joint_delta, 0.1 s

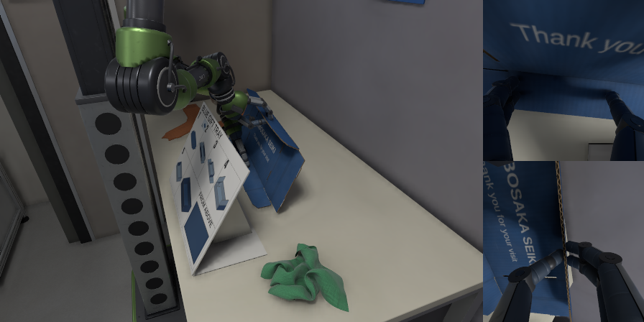R joints -56 -31 117 -17 -77 63, 333 -86 206, 86 -6 -51, 51 -3 86, 0, tips 0 -5 144, 12 11 146, -12 10 146. L joints -37 -21 85 43 -38 89, 286 35 21, 26 0 -97, -7 -100 -2, 125, tips 0 71 146, 12 -70 146, -12 -71 147. Torso joints 843. Base. Camera -3 -937 625, 24 81 -53, 95 -30 -4

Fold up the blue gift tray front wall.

R506502500504498493500t500507496i500494497m500494497 L507501490526503473485t500499500i500500501m500513504 B500500500
